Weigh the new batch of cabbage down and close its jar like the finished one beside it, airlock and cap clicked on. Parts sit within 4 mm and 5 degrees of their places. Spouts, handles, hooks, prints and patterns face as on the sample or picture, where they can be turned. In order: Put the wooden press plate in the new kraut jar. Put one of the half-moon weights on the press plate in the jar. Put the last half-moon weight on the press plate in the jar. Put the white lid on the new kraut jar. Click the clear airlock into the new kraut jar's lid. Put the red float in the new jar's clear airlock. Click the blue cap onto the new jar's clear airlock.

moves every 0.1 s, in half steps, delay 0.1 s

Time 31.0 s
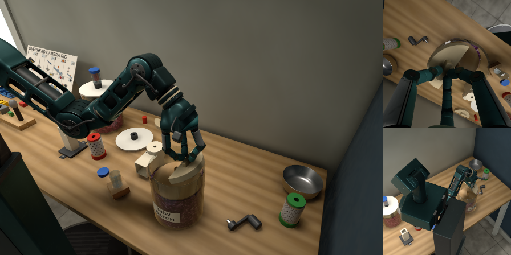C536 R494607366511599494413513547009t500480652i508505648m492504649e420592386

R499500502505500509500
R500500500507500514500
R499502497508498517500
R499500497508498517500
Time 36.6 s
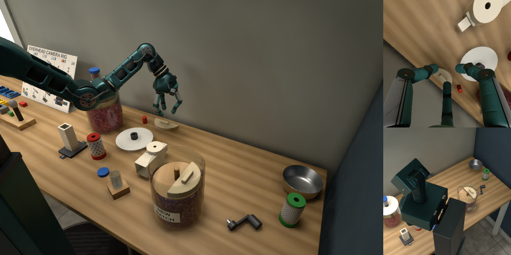C536 R471631466497600495401498511041t500471653i524514652m475514653e405595434

R478562594499486502500
R482568580502486501500
R487562551502488501500
R492548525502492501500
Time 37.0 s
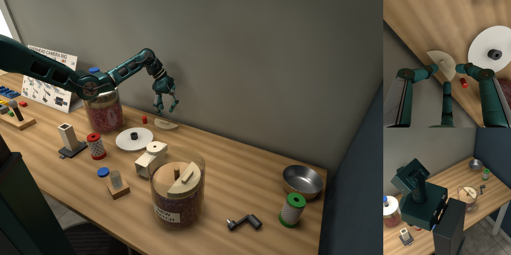C536 R467644484496600494400497501041t500471653i524514652m475514653e404590442

R498528508
R501510503501498498500
hold
hold
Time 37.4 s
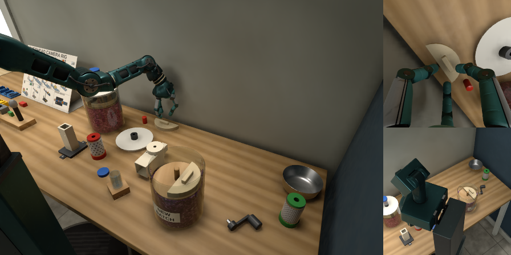C536 R466649486497600494400497498041t500471653i524514652m475514653e404590442

R499516497
R499534497t500503500i498499500m503498500
R499546497t500509500i493496500m508496500
R500544500t500512500i490494500m511494500
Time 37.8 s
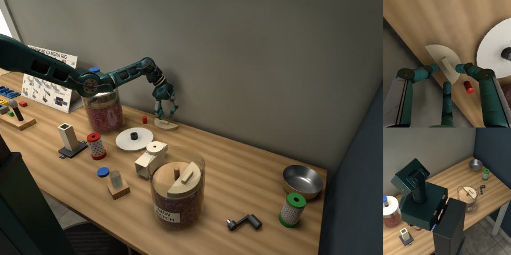C536 R466655486497600494400497498036t500474653i523513653m478513653e404589442

R500536500t500509500i492496500m507496500
R500526500t500505498i494497497m506496497
Rt500508496i489494494m511494494
R498508499t500511494i483490490m515491491
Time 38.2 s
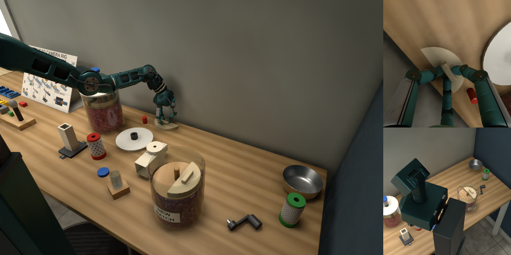C536 R466660486497600494400497498018t500484651i517510652m486508651e405588443

Rt500512494i482490490m516491491
Rt500510495i483490491m514492492
Rt500508496
hold
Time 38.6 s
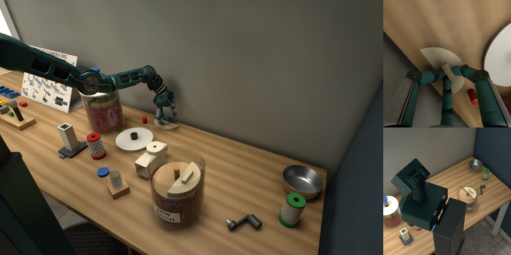C536 R466660486497600494400497498013t500488650i517510651m490506650e405588443

hold
R498486499
R499464497500502500500
R500434491500512500500t500505497i485491492m509495494
R500414478500522500500t500506497i483490491m510494494
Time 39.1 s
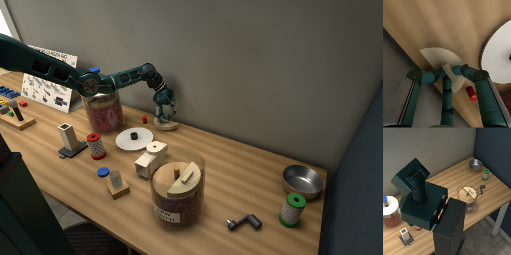C536 R466652485497600494400497503012t500488649i517510652m490505650e404590442

R501402456500534500500t500507497i482489490m511494493
R503404437496542503500
R511414421496548505500
R520424412493554506500
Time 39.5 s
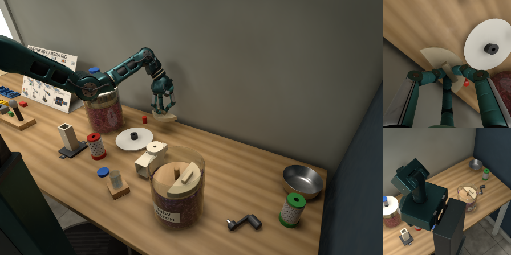C536 R467634472494600494405496532012t500489650i517510652m491505649e405591439

R527444406493560506500
R529458405495562506500
R529476405496562509500
R529486410498560508500
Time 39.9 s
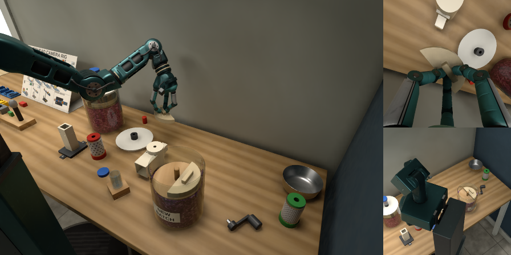C536 R472627455487599495424493565012t500489650i517510652m491505649e413588434

R523494427499548506500
R517494446497534505500
R507496472498518504500
hold
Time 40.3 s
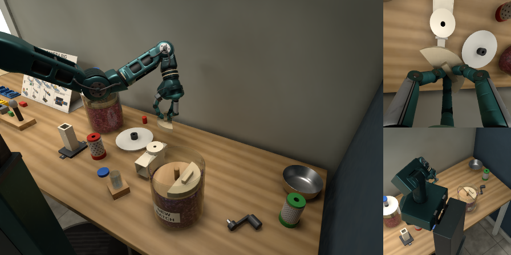C536 R475626444483598499444491583012t500489650i517510652m491505649e419585429

hold
R500498500498500499500
R500498500
hold
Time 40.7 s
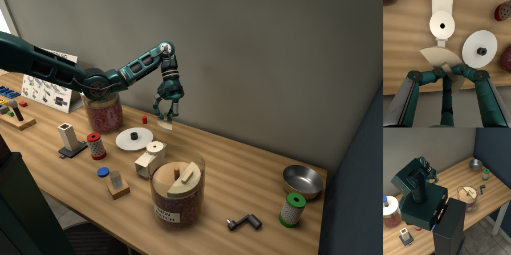C536 R475626444483599498445492583012t500489650i517510652m491505649e419585429

R500496500
R500488500e500490500
R500474500e500474500
R500456500e500460500
R498444499e502454501
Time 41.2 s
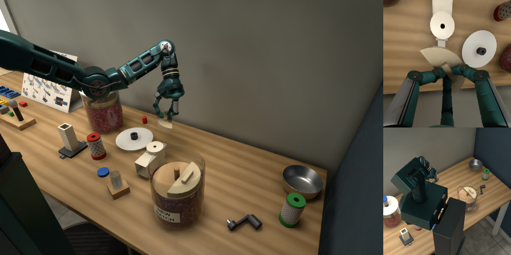C536 R475622444483599498445492583012t500489650i517510652m491505649e419581429

R498444499e502454501
R498450499e502454501
R500452500e500454500
R500456500e500456500
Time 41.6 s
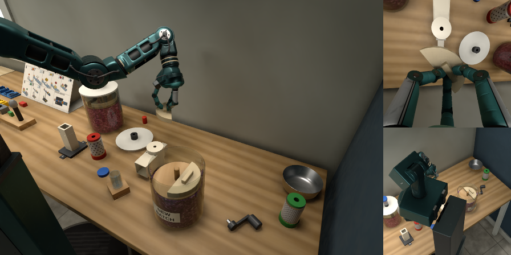C536 R475611444483599498445492583012t500489650i517510652m491505649e419571429

R500458500e500456500
R498462499e498458499
R498472499e498464499
hold
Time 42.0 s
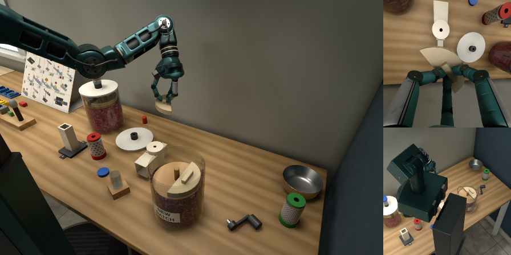C536 R475604444483599498445492583012t500489650i517510652m491505649e419563429

hold
hold
hold
hold
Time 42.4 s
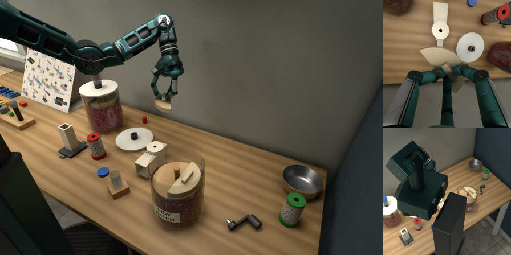C536 R475604444483599498445492583012t500489650i517510652m491505649e419563429

R508498475500502500500
R518500449500506500500
R523502418500512500500
R526498399500516500500
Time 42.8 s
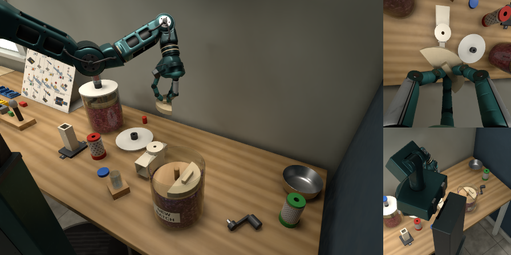C536 R477604437483599499447492584012t500489650i517510652m491505649e420563424

R522496389500518500500
R518494387500520500500
R513494389500520500500
R509492387500522500500
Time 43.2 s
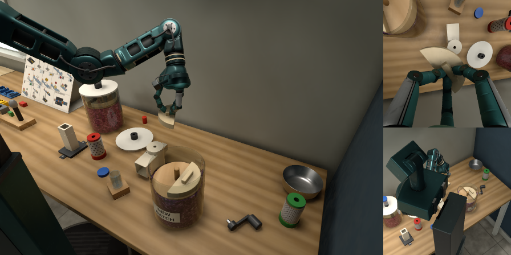C536 R482604412483599502460491591012t500489650i517510652m491505649e423565412

R505494387500524500500
R503494386498526499500
R500496387498528499500
R499496389500528500500
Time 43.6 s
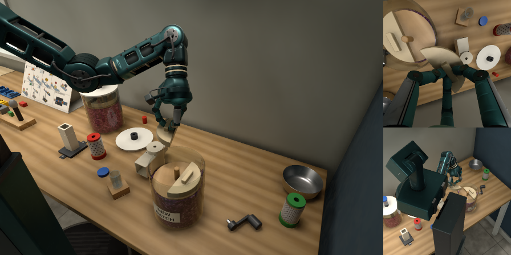C536 R483603389484599505478492597012t500489650i517510652m491505649e425565400

R496502405500528500500
R497508428499526502500
R496514458499522502500
R499514479500516500500
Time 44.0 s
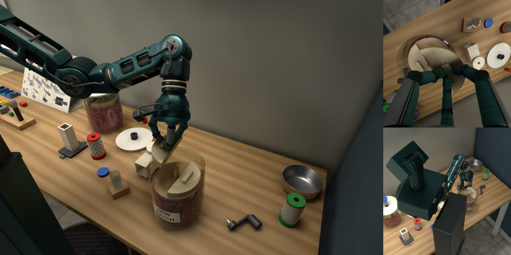C536 R482605374484598508494491599012t500489650i517510652m491505649e426563391

hold
R500500500498502499500
hold
hold
